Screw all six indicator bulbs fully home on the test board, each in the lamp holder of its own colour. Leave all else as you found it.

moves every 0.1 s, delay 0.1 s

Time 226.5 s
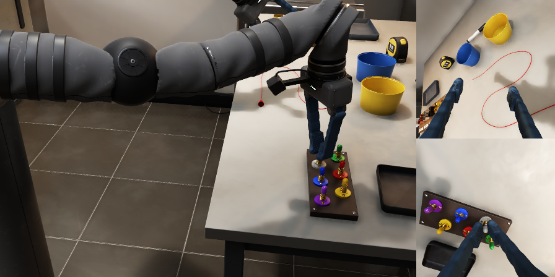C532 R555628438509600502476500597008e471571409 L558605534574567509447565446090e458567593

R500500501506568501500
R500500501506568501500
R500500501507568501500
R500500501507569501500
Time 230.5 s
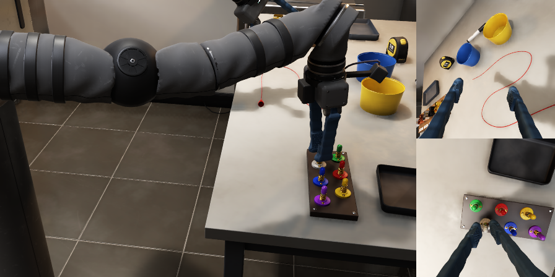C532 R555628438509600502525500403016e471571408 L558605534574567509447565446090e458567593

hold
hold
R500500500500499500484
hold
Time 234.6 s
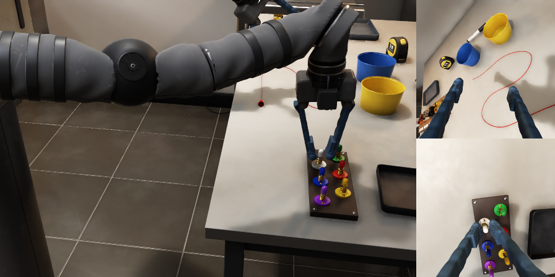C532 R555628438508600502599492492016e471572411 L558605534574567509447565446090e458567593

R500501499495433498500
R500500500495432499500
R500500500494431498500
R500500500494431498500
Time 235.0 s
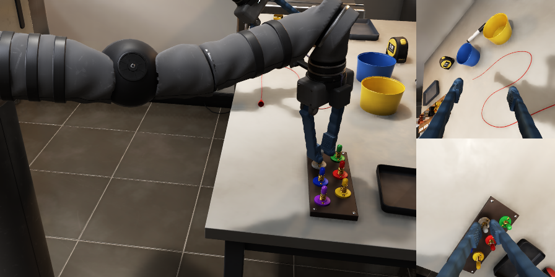C532 R555628438509600502577492564016e471572410 L558605534574567509447565446090e458567593

R500500500494431498500
R500500500494432499500
R500500501494432499500
R500500500494432499500
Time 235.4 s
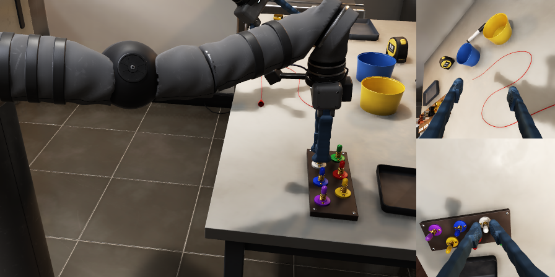C532 R555628438509600502494498600016e471571410 L558605534574567509447565446090e458567593

R500500500494431498500e501497496
R500500500494431498500
R500500499494432498500
R500500500494432499500
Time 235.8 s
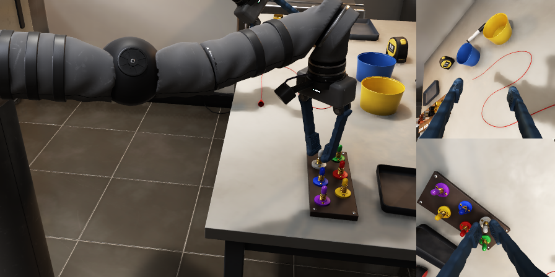C532 R555628438509600502422506563016e471571409 L558605534574567509447565446090e458567593

R500499500494432499500
R500499500494431498500
R500500500494431498500
R500501500494432498500
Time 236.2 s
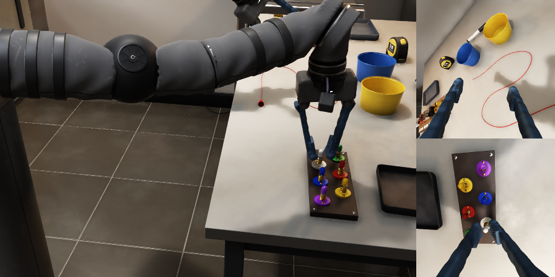C532 R555628439508600502400508495016e471570409 L558605534574567509447565446090e458567593

R500500500494432499500
R500500500494432499500
R500500500494432498500
R500500500495432498500
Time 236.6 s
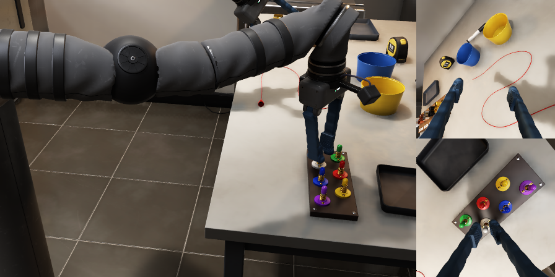C532 R555628438508600502437507423016e471570409 L558605534574567509447565446090e458567593

R500500500494431498500
R501500500494431499500
R500500500494435499500
R500500500496455499500
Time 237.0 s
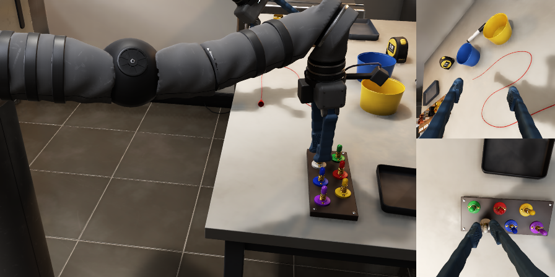C532 R555628438509600502525500403016e472570409 L558605534574567509447565446090e458567593

R500500500498477499500
R500500500500493500500
R500500500500499500484
hold
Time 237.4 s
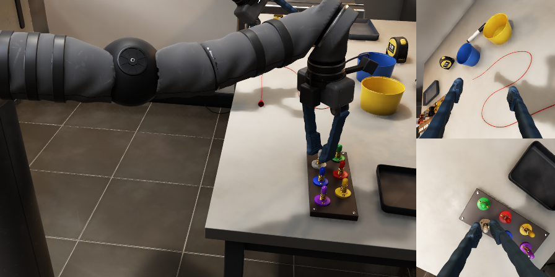C532 R555628438509600502552497415016e471571409 L558605534574567509447565446090e458567593

hold
hold
hold
hold
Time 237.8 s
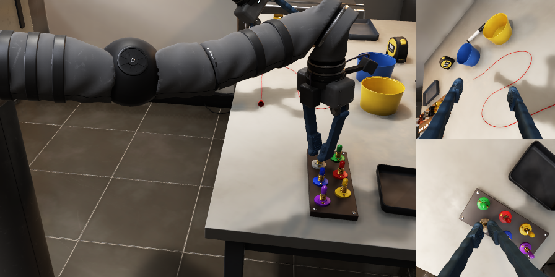C532 R555628438509600502552497415008e471571409 L558605534574567509447565446090e458567593

hold
hold
R500500500502523501500e501496499
R500500500504546501500
R500500500506564501500
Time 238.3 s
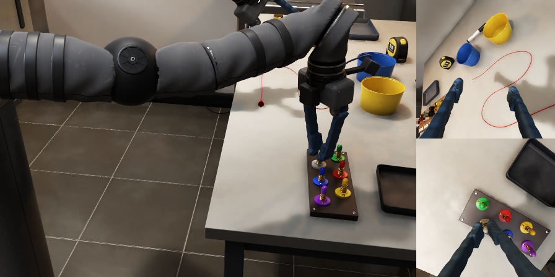C532 R555628438509600502540498408008e472571408 L558605534574567509447565446090e458567593

R500500500506567501500
R500500501506568501500
R500500501506568502500
R500500501506569502500
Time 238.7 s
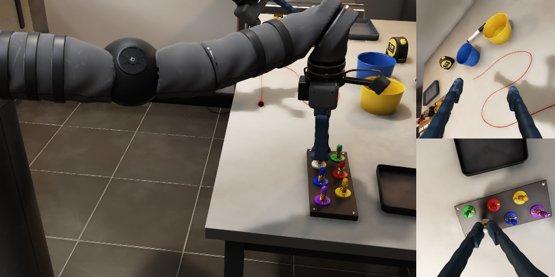C532 R555628438509600501452505412008e471571409 L558605534574567509447565446090e458567593

R500500500507568501500
R500500500506568501500
R500500500506568501500
R500500500506569502500e500497500
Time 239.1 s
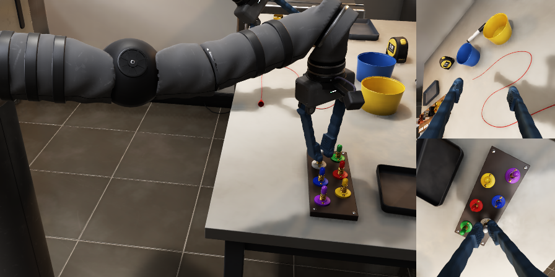C532 R555628438509600502406509466008e471571409 L558605534574567509447565446090e458567593

R500500500506569501500
R500500500506569501500
R500500500506568501500
R500500500506568501500
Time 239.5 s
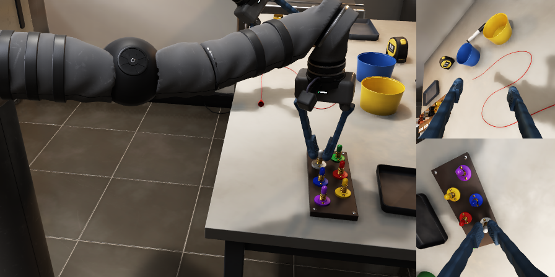C532 R555628438509600502412507548008e471571409 L558605534574567509447565446090e458567593

R500500500506568501500
R500500500506568502500
R500500500507568502500
R500500500507569501500
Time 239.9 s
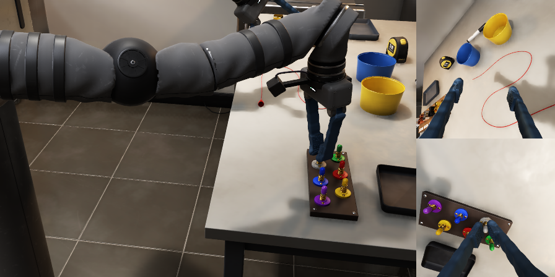C532 R555628438508600502486500599008e471571410 L558605534574567509447565446090e458567593

R500500500506569501500
R500500500506569501500e500500498
R500500501506568502500
R500500501507568501500
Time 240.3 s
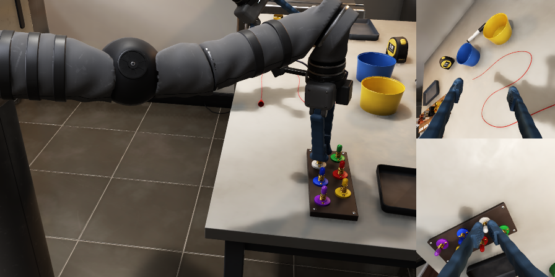C532 R555628438508600501564494577008e471571410 L558605534574567509447565446090e458567593

R500500501507568501500
R500500501507568501500
R500500501506565501510
R500500501504546501508
